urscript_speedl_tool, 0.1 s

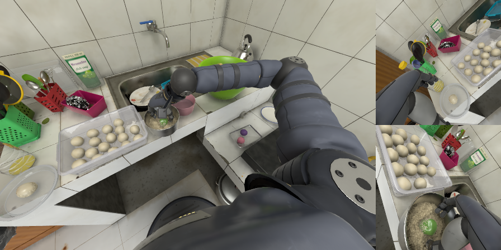R -105 392 349, 5 99 10, -92 0 39, 56, tips 15 11 124, 24 82 125, 6 82 125, -10 40 66, -22 39 60. L -432 213 30, 0 100 0, 41 0 -91, 96, tips 15 12 123, 21 -106 124, 4 -106 125, -13 -107 122, -28 -104 102. Head -24 52. Camera 636, 0 79 62, 100 0 0

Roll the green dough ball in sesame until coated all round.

speedl(in_tool([0.007, 0.005, -0.018, 0.01, 0.06, 0.66]), a=5) # right
rq_move(107) # right
set_thumb([0.000, 0.000, 0.000]) # right
set_index([0.000, 0.000, 0.000]) # right
set_middle([0.000, 0.000, 0.000]) # right
set_ring([0.000, 0.000, 0.000]) # right
set_little([0.000, 0.000, 0.000]) # right
speedl(in_tool([0.000, 0.000, 0.000, 0.00, 0.00, 0.00]), a=5) # left
rq_move(0) # left
set_thumb([0.000, 0.000, 0.000]) # left
set_index([0.000, 0.000, 0.000]) # left
set_middle([0.000, 0.000, 0.000]) # left
set_ring([0.000, 0.000, 0.000]) # left
set_little([0.000, 0.000, 0.000]) # left
set_head([0.00, 0.00])
